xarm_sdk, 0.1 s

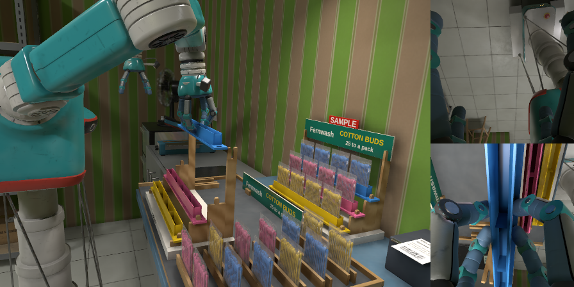R 386 -264 258, 11 -1 -99, -63 77 -8, 26, tips 0 -19 122, 20 0 123, 0 20 122, -19 0 122. L 332 269 321, 0 0 -100, 62 -78 0, 126, tips 0 73 123, 73 0 123, 0 -73 123, -73 0 123. Base. Camera 108 -936 372, 43 88 -21, 90 -43 3
right.set_servo_cartesian([385.6, -264.5, 258.3, -175.5, 4.3, -140.2])
right.set_gripper_position(176)
right.move_thumb(0.0, -19.2, 121.9)
right.move_index(20.4, 0.0, 122.7)
right.move_middle(0.0, 20.3, 122.3)
right.move_ring(-19.4, 0.0, 121.9)
left.set_servo_cartesian([332.3, 268.8, 321.4, 179.8, 0.2, 38.4])
left.set_gripper_position(850)
left.move_thumb(0.0, 72.7, 123.1)
left.move_index(72.8, 0.0, 123.1)
left.move_middle(0.0, -72.8, 123.1)
left.move_ring(-72.8, 0.0, 123.1)
base.move(0.0, 0.0, 0.0)

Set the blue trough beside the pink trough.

right.set_servo_cartesian([384.9, -264.0, 223.6, -175.5, 4.3, -140.2])
right.set_gripper_position(78)
right.move_thumb(0.0, -10.5, 118.3)
right.move_index(4.5, 0.0, 114.8)
right.move_middle(2.0, 6.4, 115.4)
right.move_ring(-6.8, 0.0, 116.2)
left.set_servo_cartesian([332.4, 268.9, 321.4, 179.8, 0.2, 38.4])
base.move(0.2, 0.0, 0.0)
